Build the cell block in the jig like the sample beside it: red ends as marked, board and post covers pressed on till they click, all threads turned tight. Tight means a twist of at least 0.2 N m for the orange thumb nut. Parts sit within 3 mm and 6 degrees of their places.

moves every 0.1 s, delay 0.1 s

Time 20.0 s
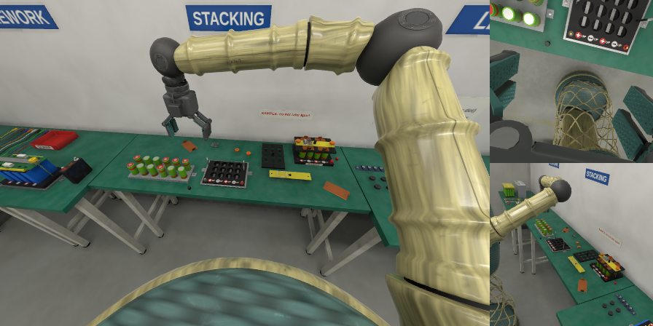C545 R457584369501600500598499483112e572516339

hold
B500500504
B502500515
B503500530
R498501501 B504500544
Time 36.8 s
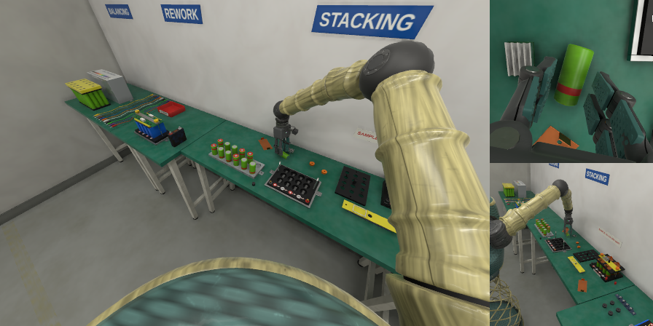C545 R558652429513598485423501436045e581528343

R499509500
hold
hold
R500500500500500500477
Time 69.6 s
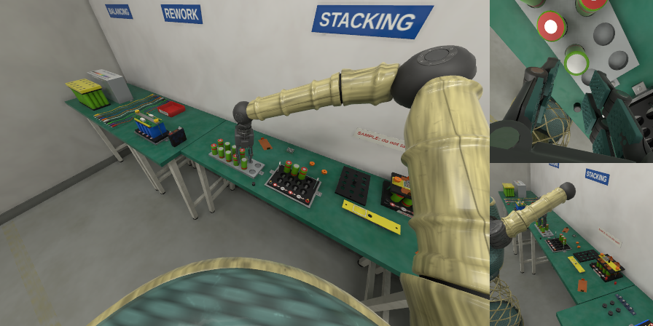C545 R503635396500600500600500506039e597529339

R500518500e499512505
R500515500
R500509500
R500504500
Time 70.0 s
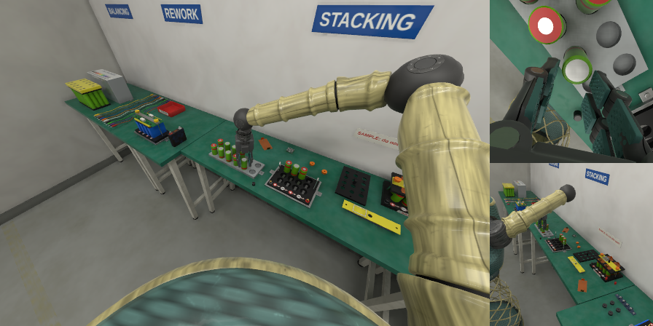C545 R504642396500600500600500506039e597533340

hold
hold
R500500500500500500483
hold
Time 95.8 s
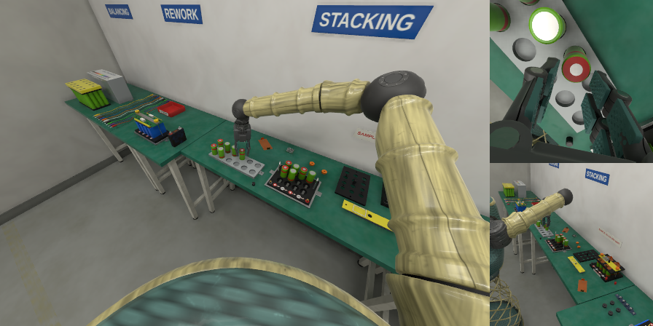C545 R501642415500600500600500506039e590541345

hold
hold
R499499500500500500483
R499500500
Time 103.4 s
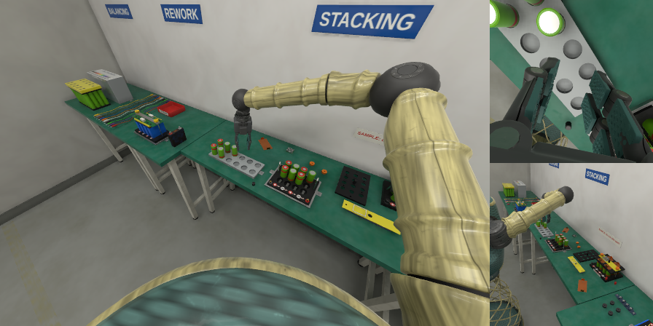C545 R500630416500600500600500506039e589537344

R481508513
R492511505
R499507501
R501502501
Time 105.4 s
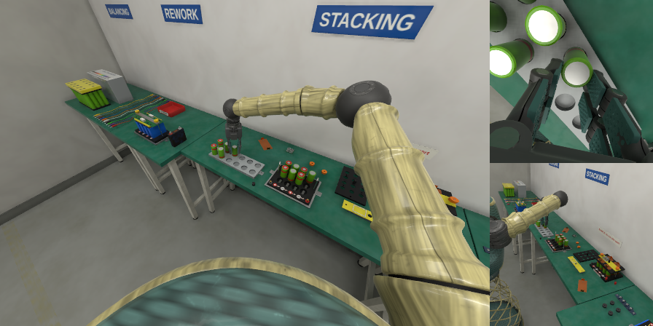C545 R490643422500600500600500506031e578548349

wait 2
R500492500
R500482499
R500467499e504484495
R503457497e507479493
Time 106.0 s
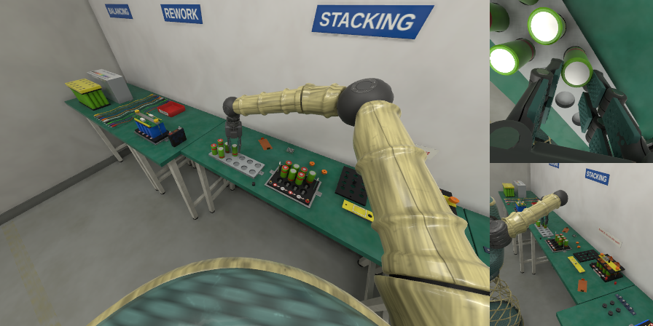C545 R491640422500600500600500506031e578545349

R513460491e516476490
R524469484e528477487
R536481477e540481484
R542490473e545485482
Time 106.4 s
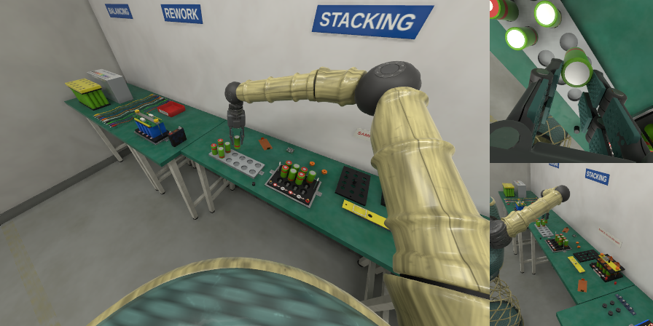C545 R496624419500600500600500506031e586535344

R544495472e546487480
R544495471e544489479
R544494471e544490477
R544495471e542491476
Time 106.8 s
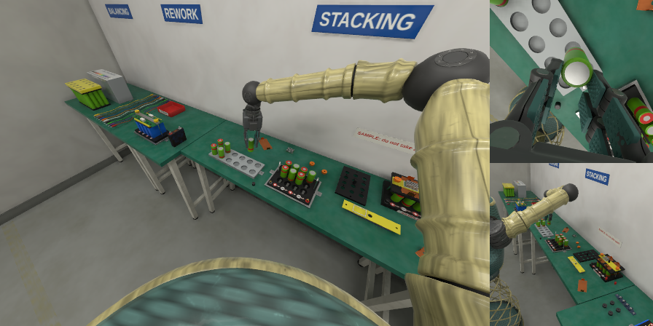C545 R512621408499600500600501506031e606529335

R544495471e542492474
R544495471e541494472
R544495471e540496470
R544495471499500499500e539497469
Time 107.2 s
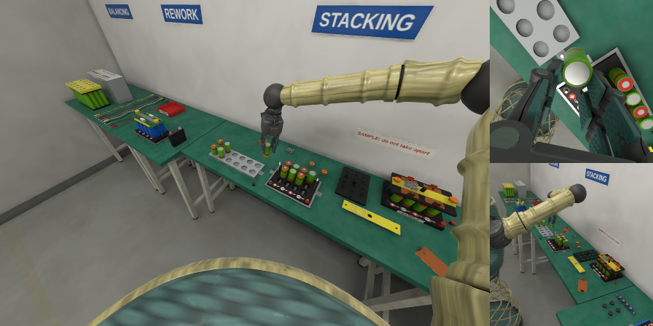C545 R533618393499600500600501506031e625525323

R544495472e539498467
R544495472e539500465
R544495471e538501463
R544495471e537502461
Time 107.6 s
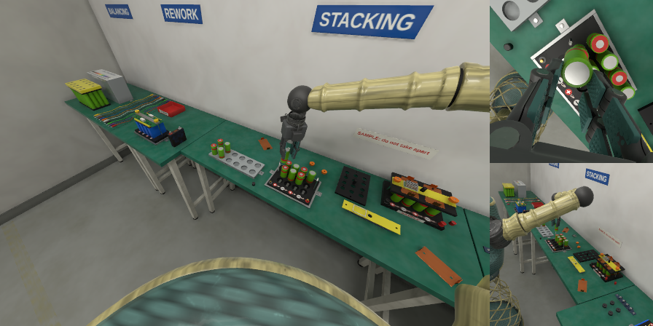C545 R550616382500600500600500506031e642525308

R543496471e535505460
R542499473e533508460
R534511478e526512470
R524524485e518514483
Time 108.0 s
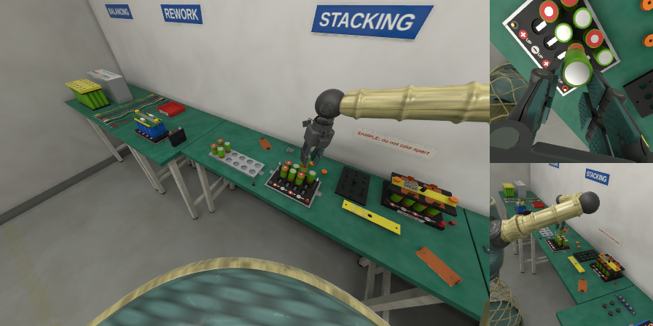C545 R569614370499600500600501506031e658527290

R512534493e509515497
R503535498e503515506
R499527499
R499515500
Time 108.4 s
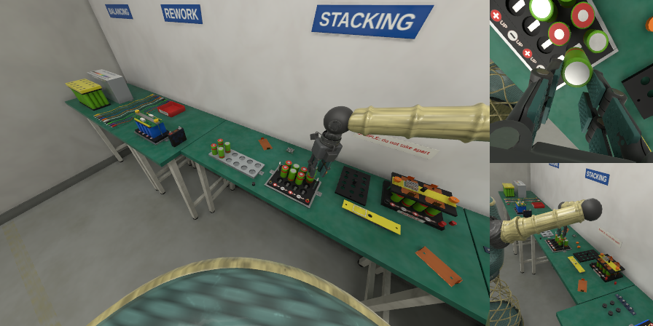C545 R578627364500600499600500506031e662533288

R500506499
hold
R499499500
hold
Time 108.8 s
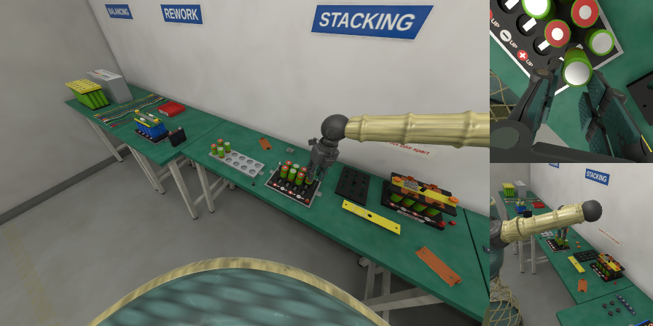C545 R578632364500600499600500506031e662535289

hold
hold
R500505500501500500500
R500512501
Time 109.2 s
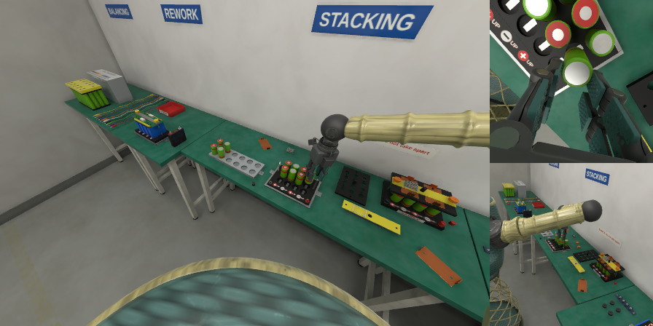C545 R577632364500600499600500506031e662535289

R500516501
R500516500
R499514500e501509504
R499511500
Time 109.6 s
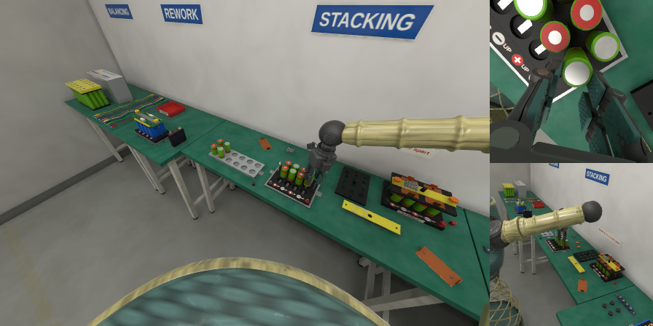C545 R578638364500600500600500506031e662537291

R500509500
R500508499
R500505500
R499501500
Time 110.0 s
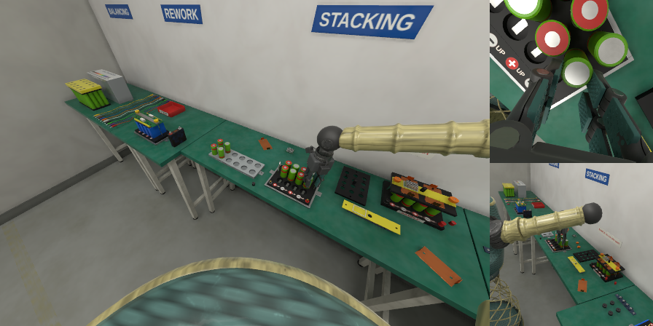C545 R578643364500600500600500506031e662539292

hold
hold
R500500500500500500510
R500500500500500500508
hold
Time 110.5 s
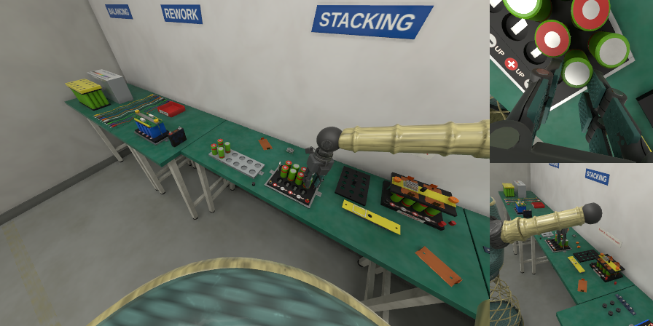C545 R578643364500600500600500506036e662539292

hold
R499498500
R499491500
R499481500
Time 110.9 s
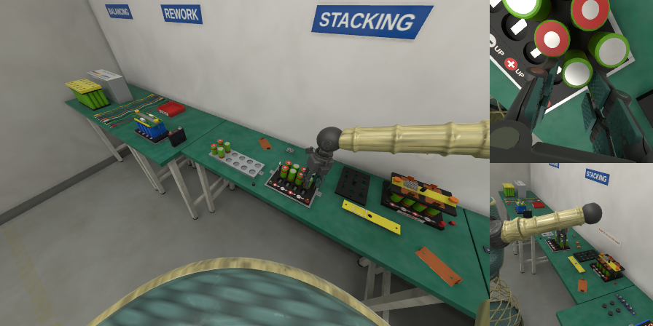C545 R577643364500600500600500506039e662539292

R499466500e501488491
R496456502500499500500e499484491
R485462510500497500500e490484505
R472476519500494500500e479486522
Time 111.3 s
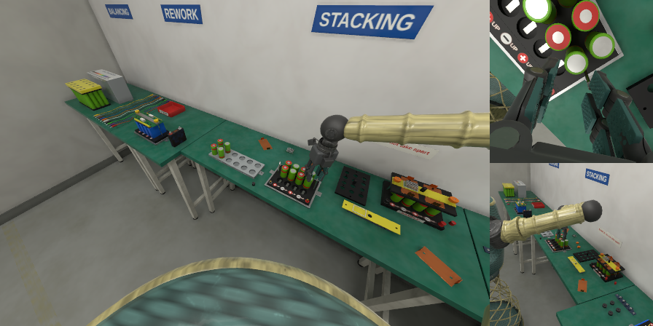C545 R577630365500600501600500507039e662534289

R461491526499491499500e470491536
R456500530499489500500e464496543
R454504532500489500500e462499543
R454503532501489500500e462501540
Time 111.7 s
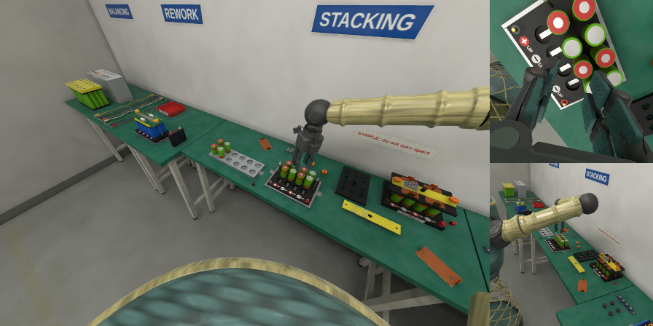C545 R562624375500600499598500519039e650530303

R454504531501489500500e461504538
R454503531501489500500e460505536
R454504531500489501500e460507534
R454504532500489501500e459508532
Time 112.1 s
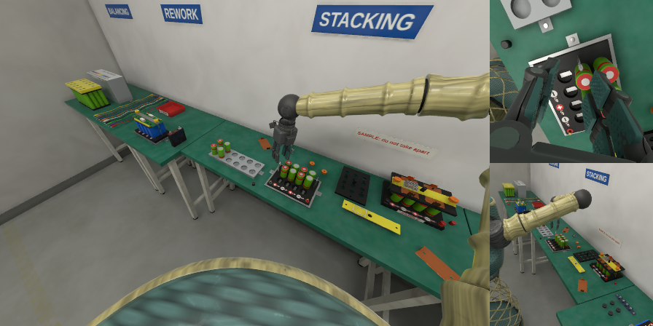C545 R545625388500600500594500534039e632531320

R455504532501489500500e458509530
R455503531501489500500e457511528
R455503531501489500500e456512526
R455504532501489501500e456514524
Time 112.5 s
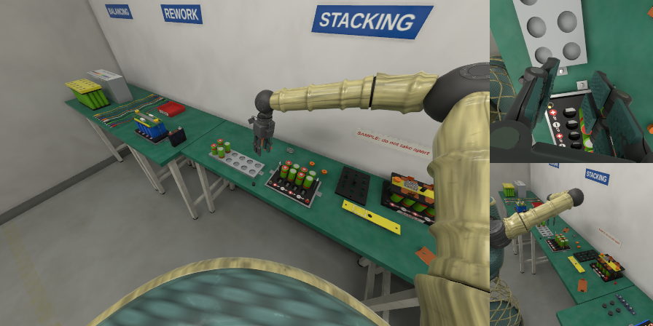C545 R522627403500600499586500551039e613535334

R455504532501489501500e454514522
R454504532501489500500e452515520
R454503532501489500500e450517519
R455504531501489500500e449517516
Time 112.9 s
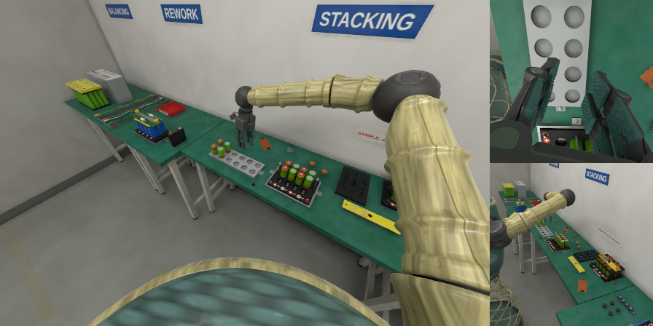C545 R502628418500600499576501565039e592541345

R455504532501489500500e447519513
R456504531501489500500e445520511
R460505528502490500500e448521509
R467507524502492500500
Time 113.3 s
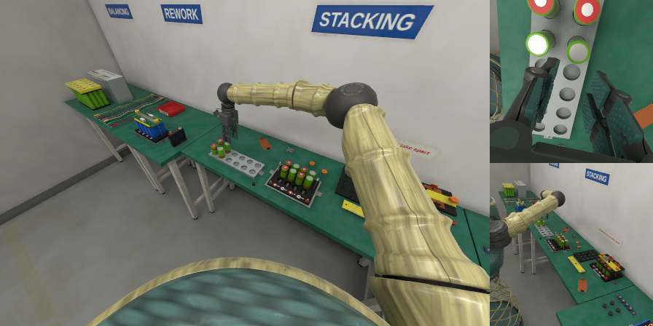C545 R485630430500600499566501575039e568550351

R480510515501495500500
R492511507501498500500
hold
R501502501
